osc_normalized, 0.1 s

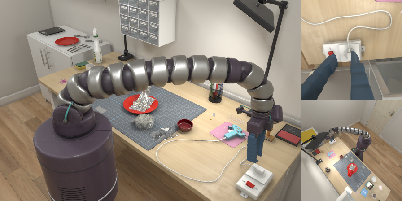R 25 -740 873, -10 -9 -99, 76 -65 -1, 42. Camera -802 -296 1665, 84 0 -54, -1 -100 -1

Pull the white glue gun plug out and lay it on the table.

[-0.012, -0.004, -0.004, 0.000, 0.000, -0.001, 0.28]
